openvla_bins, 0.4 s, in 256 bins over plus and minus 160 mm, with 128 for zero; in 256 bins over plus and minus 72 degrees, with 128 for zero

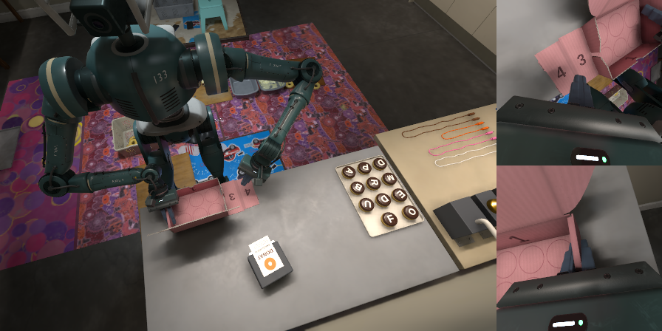R -302 219 936, 23 91 34, -95 28 -13, 9. L -15 64 929, -41 56 72, -87 -48 -12, 0. Base. Camera 946, -2 -48 -88

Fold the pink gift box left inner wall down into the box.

128 128 128 128 128 128 3 170 128 155 143 82 108 1 128 128 128
